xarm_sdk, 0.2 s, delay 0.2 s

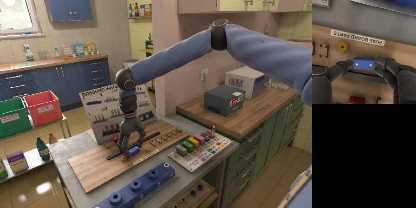R 784 -19 27, 0 -1 -100, -20 98 -1, 57, tips 0 -40 176, 15 39 178, -15 40 178. Base. Camera 107 310 596, 75 -52 -41, -59 -81 -4
arm.set_servo_cartesian([784.2, -19.3, 27.4, -179.6, -0.2, -168.5])
arm.set_gripper_position(320)
arm.move_thumb(0.0, -40.4, 176.0)
arm.move_index(15.2, 39.1, 177.7)
arm.move_middle(-15.2, 39.8, 177.7)
base.move(0.0, 0.0, 0.0)

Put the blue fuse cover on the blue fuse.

arm.set_servo_cartesian([784.1, -19.3, 27.0, -179.6, -0.2, -168.5])
arm.set_gripper_position(186)
arm.move_thumb(0.0, -19.4, 171.6)
arm.move_index(15.2, 22.3, 174.8)
arm.move_middle(-15.2, 23.4, 174.7)
